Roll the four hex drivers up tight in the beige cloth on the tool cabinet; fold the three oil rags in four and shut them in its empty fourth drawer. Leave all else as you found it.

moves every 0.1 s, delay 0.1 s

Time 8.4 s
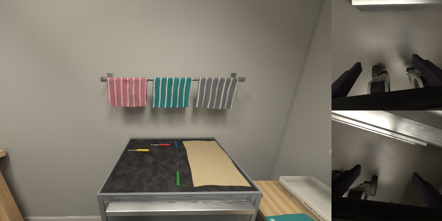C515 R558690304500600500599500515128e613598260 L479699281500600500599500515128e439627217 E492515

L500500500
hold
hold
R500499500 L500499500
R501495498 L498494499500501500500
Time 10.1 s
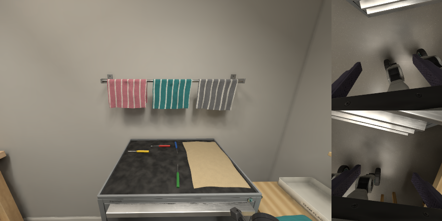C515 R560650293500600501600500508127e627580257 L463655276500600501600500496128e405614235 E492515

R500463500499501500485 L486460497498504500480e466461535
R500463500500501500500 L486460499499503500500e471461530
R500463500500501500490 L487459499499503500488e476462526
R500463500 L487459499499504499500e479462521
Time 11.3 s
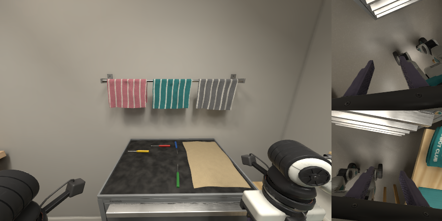C515 R559600293500600501600500503060e626558272 L445601275500600501598500478060e377557254 E492515

R499483500e497490506 L495483501e494478495
R500492500500501500500e499496502 L497492500500501500500e497490497
Le498497498
hold
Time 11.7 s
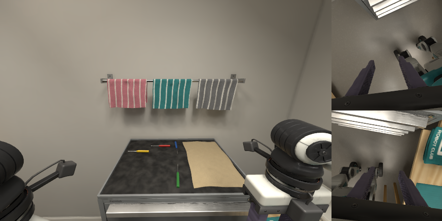C515 R559593293500600500600500502060e625555273 L443594276500600500597500477060e375551253 E492515

hold
hold
B502500495
B504500485
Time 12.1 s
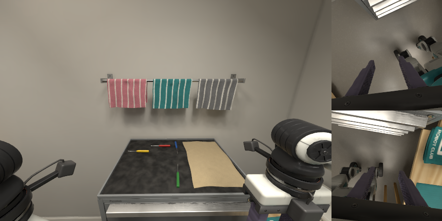C515 R559593293500600500600500502060e625555273 L443594276500600500597500477060e375551253 E492515

B507500473
L501500501 B510500463
R501500500 L501500501 B513499454
B515499446
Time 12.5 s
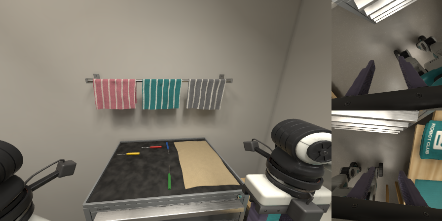C515 R559593293500600500600500502060e625555273 L443594276500600500597500477060e376551253 E492515

B517499439
B519499433
B520499428
L501500501 B521499424
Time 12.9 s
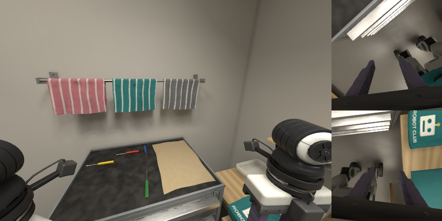C515 R559593293500600500600500502060e624555275 L443594276500600500597500477060e375551248 E492515

R501500499 B522498422
B522498422
B521498424
B520499427
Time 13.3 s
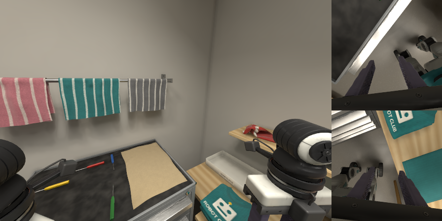C515 R559593292500600500600500502060e624555275 L443594276500600500597500477060e374551248 E492515

R500500500 B519499431
B518499436
B516499443
B513499451
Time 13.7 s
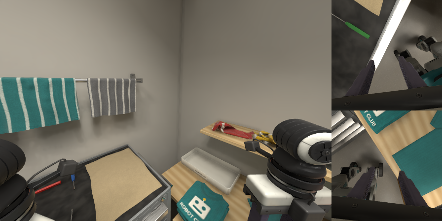C515 R559593293500600500600500502060e625555272 L443594276500600500597500477060e376551253 E492515

L499500499 B511500461
R499500500 B508500471
B505500481
B503500491
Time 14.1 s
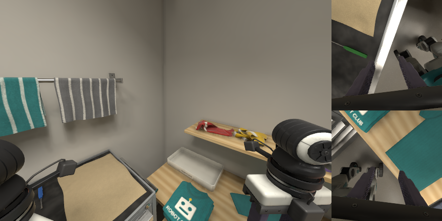C515 R559593293500600500600500502060e625555273 L443594276500600500597500477060e376551253 E492515

B503500506
L499500499 B507500524
R498500501 B513500541
B518501553
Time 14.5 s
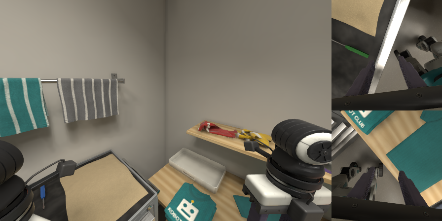C515 R559593293500600500600500502060e626555271 L443594276500600500597500477060e376551255 E492515

B520501559
L499500500 B519501558
B516501551
B512501538
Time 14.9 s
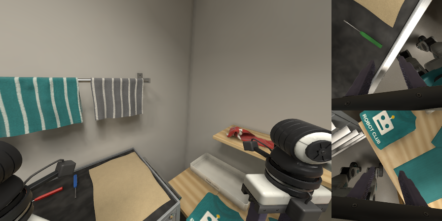C515 R559593293500600500600500502060e625555273 L442594276500600500597500477060e375551252 E492515

B506500520
hold
R502500498 L502499499 B500500500
B501500502
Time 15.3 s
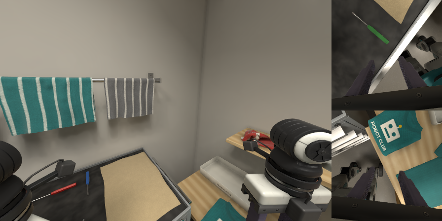C515 R559593293500600500600500502060e625555274 L443594276500600500597500477060e375551253 E492515

B502500505
R499500501 B502500506
L500500500 B502500507
B503500509
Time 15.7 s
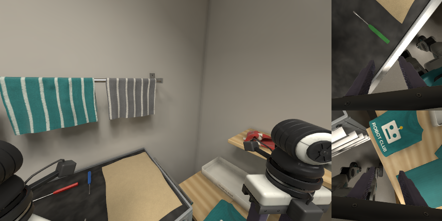C515 R559593293500600500600500502060e625555273 L443594276500600500597500477060e375551253 E492515

B504500511
B504500511
B504500512
B504500513
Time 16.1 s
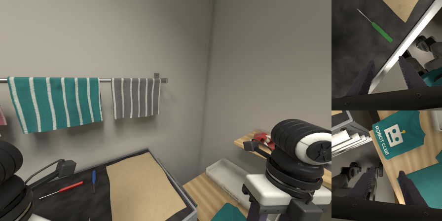C515 R559593293500600500600500502060e625555273 L443594276500600500597500477060e375551253 E492515

B505500515
B505500516
B505500516
B505500516
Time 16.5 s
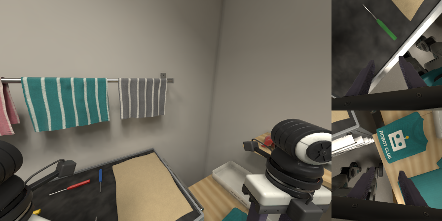C515 R559593293500600500600500502060e626555272 L443594276500600500597500477060e376551253 E492515

B505500517
B506500517
B506500517
B506501517
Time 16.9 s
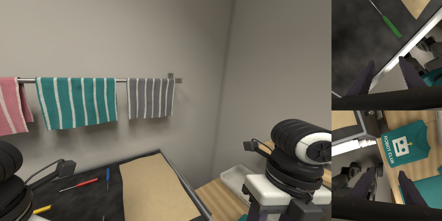C515 R559593293500600500600500502060e626555272 L443594276500600500597500477060e376551253 E492515

B505501517
B505500517
B505500517
B505500517
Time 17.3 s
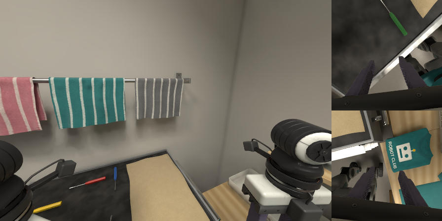C515 R559593293500600500600500502060e625555273 L443594276500600500597500477060e375551253 E492515

B505500516
B505500515
B505500514
B504500513
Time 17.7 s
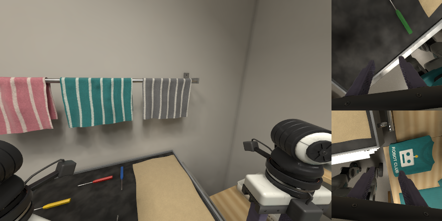C515 R559593293500600500600500502060e625555273 L443594276500600500597500477060e375551253 E492515

B504500511
B504500510
B503500510
B502500509
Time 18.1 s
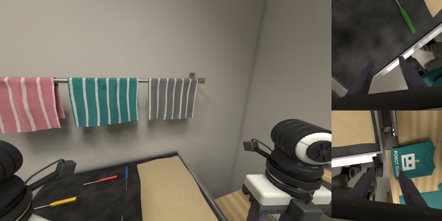C515 R559593293500600500600500502060e625555273 L443594276500600500597500477060e375551253 E492515

B502500507
B502500505
B502500504
hold
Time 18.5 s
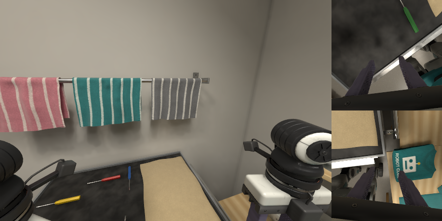C515 R559593293500600500600500502060e625555273 L443594276500600500597500477060e375551253 E492515

hold
hold
hold
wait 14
E500508
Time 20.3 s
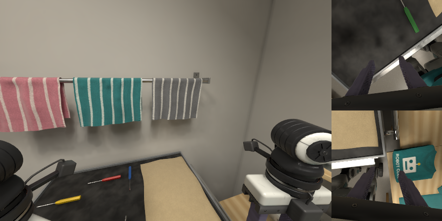C515 R559593293500600500600500502060e625555273 L443594276500600500597500477060e375551253 E492515

E500532
E500564
E500590
E500598
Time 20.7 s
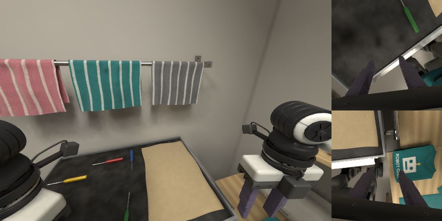C524 R559589293500600500600500502060e625551274 L443590276500600500597500477060e375547253 E492524

E500585
E500555
hold
hold
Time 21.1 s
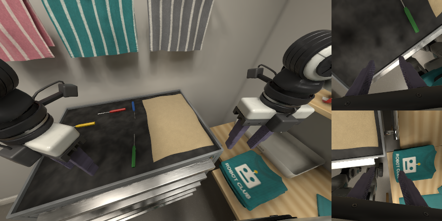C544 R559581295500600500600500502060e625544276 L443582278500600500597500477060e375539255 E492544

hold
hold
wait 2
R494500501 L496500503501502499500
R487500502500499500497e491498513 L492499507501504498496e492497488
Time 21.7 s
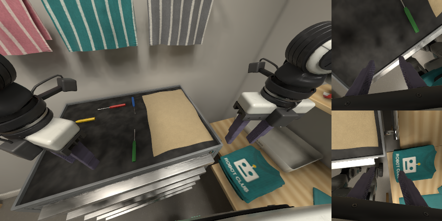C545 R559581296500600500600500502060e624544277 L442582279500600500597500476060e375539254 E492545

R475500503500498500500e482492523 L485498512502508496500
R465500504500497500500e476488530 L479498517504512494494
R460500505500497500500e472486532 L476498520505513494500
R460500504500497501494e471482527 L477499521505513494497
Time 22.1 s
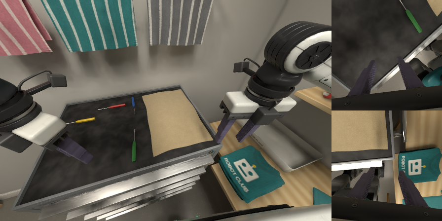C545 R547581297501600500600499506057e614539289 L435582284507600504593495463054e369540243 E492545

R461501503500498501500e471480524 L479498521504513494500
R462501503500498501500e470479521 L480498521505513494500
R462501502500497501500e468486520 L481499521505513493500
R462501501500497501496e465492519 L482499522505514494495
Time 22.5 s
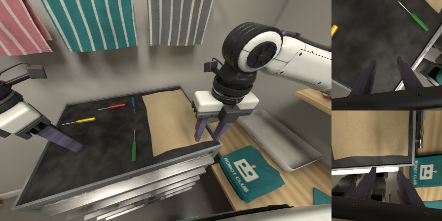C545 R529582298501600500600499509052e600531300 L426581294518598508583489445051e366540234 E492545

R462501501500497501500e464497518 L484499523505514494500
R462501500500497501500 L486500523505513494500
R462501499501497501500 L488500524505512494500
R463502498501497500496 L490500525506512494497
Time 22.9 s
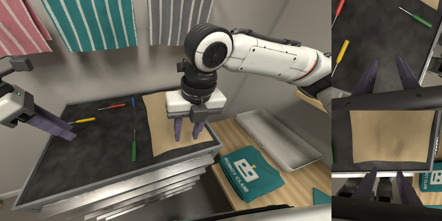C545 R512582298501600500599500514048e583530307 L419581304530595510568486429046e367542234 E492545

R463502498 L491502525508512493500
R463503496500499501500 L491505526509511493500
R464506495 L491507526509510493500
R464509496 L491509526509510493500
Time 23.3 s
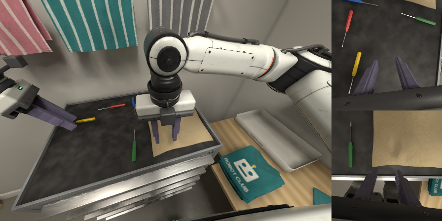C545 R496583297501600500599499517044e567529310 L415582315542590514553488416043e368545237 E492545

R464511495 L491512526509510493500
R464512494500500501496 L491514526509510493497
R464514493 L491515525509510493500
R466515493 L492515524509509494500
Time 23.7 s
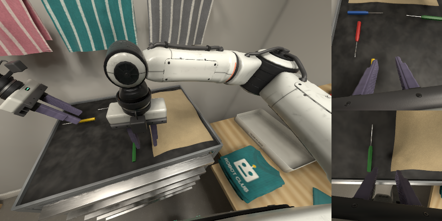C545 R480589294501600500599499517044e551532310 L411588326555582517538494408043e370550242 E492545

R475511495e476501496 L494512518507507495500
R485506497 L496508511504505497500e504501509
R493502498 Le502500504
hold
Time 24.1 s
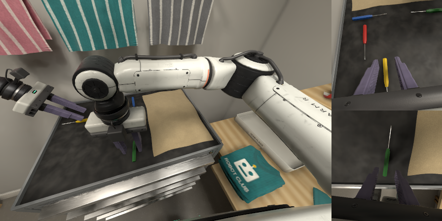C545 R471592292500600500599500517040e543532308 L408592333562576518528500404040e372551247 E492545

hold
hold
hold
hold
R500502500 L500502501
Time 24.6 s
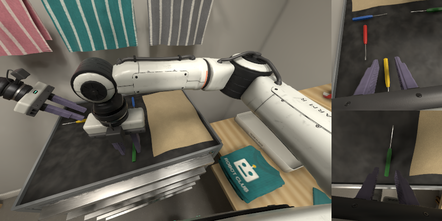C545 R470593292500600500599500517040e544532308 L408592333562577518529500404040e372552247 E492545

R500504500500499500497 L501504502500500500497
R501508500 L504507502
R501512500 L505510502500499500500
R501513499500500500497 L506512503
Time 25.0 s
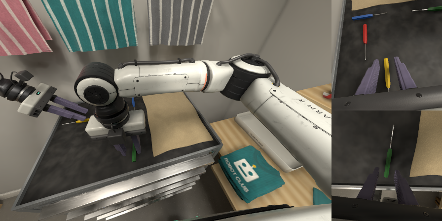C545 R471596292500600500598500517037e544534308 L409595334561577519529500404037e373553247 E492545

R500513499500499500500 L505512503499499500497
R500513499 L506512503
R501512499500499500497 L505511503500499500500
R500509500 L503508502500499500500
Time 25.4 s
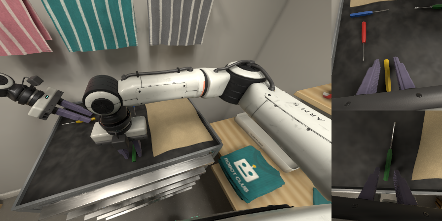C545 R471602291500600500598500519032e544537308 L412600335561577519530499405034e373555248 E492545

R500505500 L502505501
R500502500
L500501500500500500497
R500500500500500500497 L500500500
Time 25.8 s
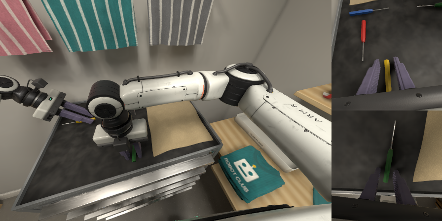C545 R471603292500600500598500519032e544538309 L412602336561577519531499405034e374556248 E492545

hold
R500500500500500500497
L500500500500500500497
R500500500500500500497
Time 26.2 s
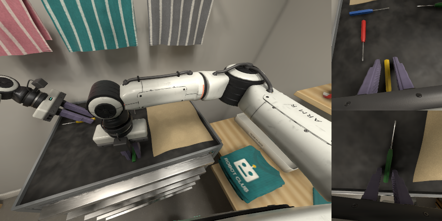C545 R471603292500600500598500519026e544538309 L412602336561577519531499405028e374556248 E492545

L500500500500500500497
R500500500500500500497
L500500500500500500497
R500500500500500500497
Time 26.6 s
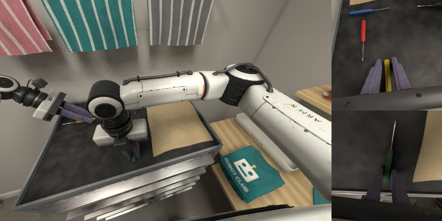C545 R471603292500600500598500519020e544538309 L412602336561577519531499405022e374556248 E492545

L500500500500500500497
R500500500500500500497
L500500500500500500497
R500500500500500500497
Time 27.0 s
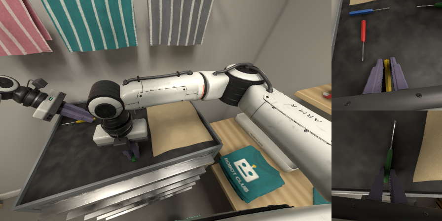C545 R471603292500600500598500519014e544538309 L412602336561577519531499405016e374556248 E492545

L500500500500500500497
R500500500500500500497
R500500500500500500497 L500500500500500500497
R500500500500500500497
R500500500500500500497 L500500500500500500497
L500500500500500500497
L500500500500500500497
hold
L500500500500500500497
hold
R500499500
R502493501500502500500 L500499500
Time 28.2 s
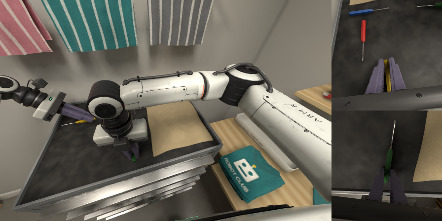C545 R471603292500600500598500519013e544538309 L412602336561577519531499405013e374556248 E492545

R503486503500504500500
R506484506500508500500 L500498500
R509486509500512500500 L500497499
R511492510500515499500 L501497499
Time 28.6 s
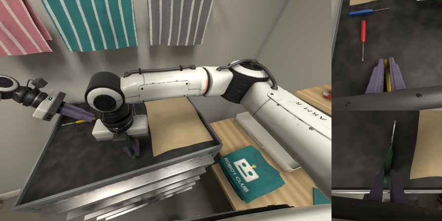C545 R473598294500600500600500510013e547535309 L412601336561577519531499405013e374556248 E492545

R511497509500515499500 L501497499
R511499510500515500500 L500497499
R512500510500515500500 L500497499
R513500509500515500500 L501497499
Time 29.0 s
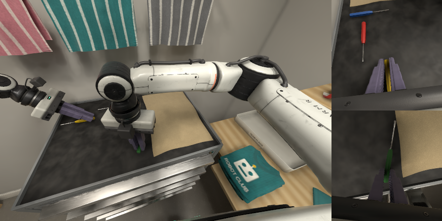C545 R478596298500600500599500487013e552534310 L413600335561577519531499405013e373555248 E492545

R513500509500515500500 L500497499
R512500510500515500500 L500496499
R512500510500514500500 L500496499500501500500
R512499509500514500500e513495500 L500497499
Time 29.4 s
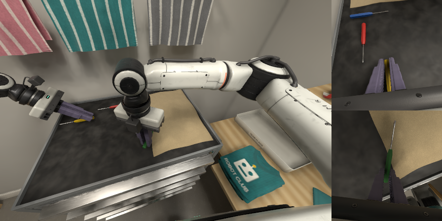C545 R483596302500600500593500464013e559535310 L413598335561577519531499405013e373555247 E492545

R513499509500515500500 L501497499e499497500
R512500508500515499500 L501497499e498495498
R512500508500515499500 L500497499
R511500509500515500500 L500497499
